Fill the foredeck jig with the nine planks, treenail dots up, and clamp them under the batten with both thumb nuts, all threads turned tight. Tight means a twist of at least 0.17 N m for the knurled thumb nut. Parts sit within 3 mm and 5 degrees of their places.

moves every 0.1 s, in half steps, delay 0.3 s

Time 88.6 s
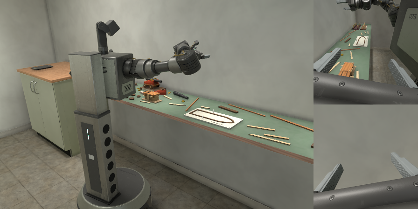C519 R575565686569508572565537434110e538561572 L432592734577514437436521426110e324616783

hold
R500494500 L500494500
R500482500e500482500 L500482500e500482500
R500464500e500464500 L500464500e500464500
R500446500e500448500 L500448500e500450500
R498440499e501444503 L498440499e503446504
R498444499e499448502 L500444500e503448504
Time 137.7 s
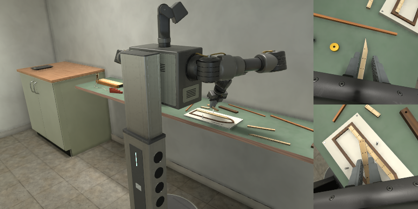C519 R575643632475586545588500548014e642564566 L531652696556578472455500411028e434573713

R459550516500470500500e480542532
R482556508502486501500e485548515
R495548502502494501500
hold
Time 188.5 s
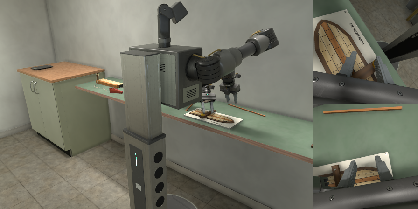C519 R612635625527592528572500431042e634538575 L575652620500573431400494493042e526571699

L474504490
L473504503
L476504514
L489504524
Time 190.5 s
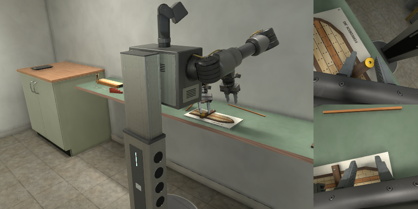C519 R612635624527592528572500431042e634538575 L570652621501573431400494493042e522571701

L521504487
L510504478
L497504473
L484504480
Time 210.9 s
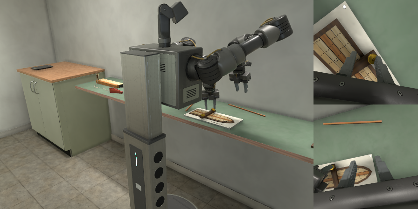C519 R622615613527592528572500431042e638523553 L581653644508598518599491508042e547554675

L514504512502460501500
L521504503500462500500
L525504488500462500500
L520504477500462500500e520500463
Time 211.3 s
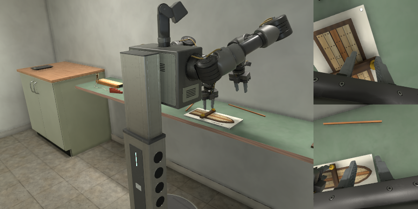C519 R622615613527592528572500431042e638523554 L581653647502598519594492534042e548553674

L510504469500462500500e520490459
L499504465497462501500
L487504470497462501500
L478504481497466501500e504500493
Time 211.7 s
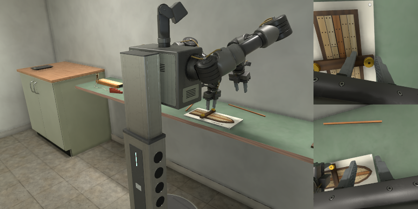C519 R622615614527592528572500431042e638523553 L584653643497598520582491557042e551553668

L476504498499478502500e499490502
L477504512499490502500e494486511
L489504524e491494516
L502502526
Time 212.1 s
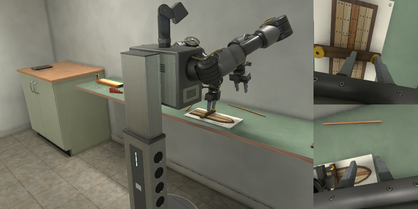C519 R622615613527592528572500431042e638522553 L581653640494598518569491572042e552552666

L515502522
L523502513
L524504497
L520504484
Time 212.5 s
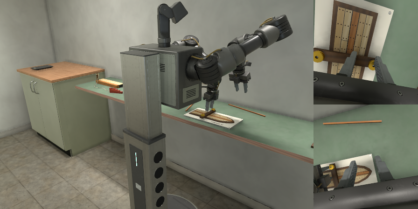C519 R622615613527592528572500431042e638523553 L581653644493598518569492572042e551551668

L509504475
L497504473
L485502478
L476502489
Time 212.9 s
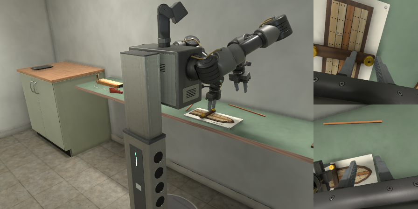C519 R622615614527592528572500431042e638523554 L585653642493598518569491572042e553552665

L474502502
L478502515
L490502522
L503502524
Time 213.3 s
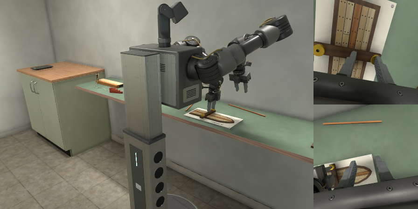C519 R622615613527592528572500431042e638523553 L581653640494598518569491572042e552552665

L516502520
L524502511
L523504495
L519504483
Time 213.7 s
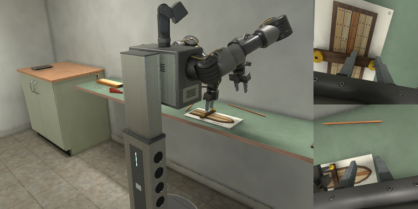C519 R622615613527592528572500431042e638523553 L581653644493598518569492572042e551552668

L509504475
L497504473
L485502478
L476502489e497496505
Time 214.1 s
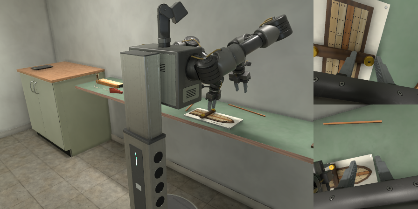C519 R622615614527592528572500431042e638523554 L585653642493598518569491572042e553552665

L474502502e493492512
L478502515
L489502524
L503502527
